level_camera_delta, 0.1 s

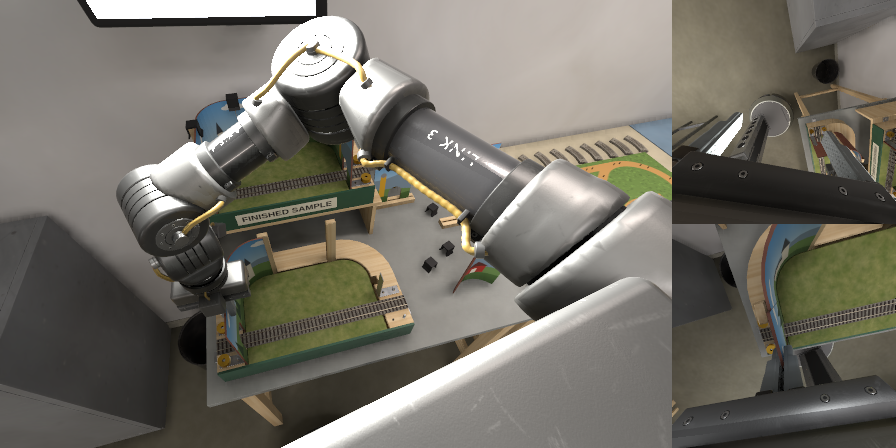R -199 567 243, 0 100 0, 97 0 24, 3. L -478 269 26, 0 100 0, 21 0 98, 110. Base. Head -23 52. Camera 767, 0 79 62, 100 0 0

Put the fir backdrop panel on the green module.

R500506500500500500497 L500500500500500500500 E500500
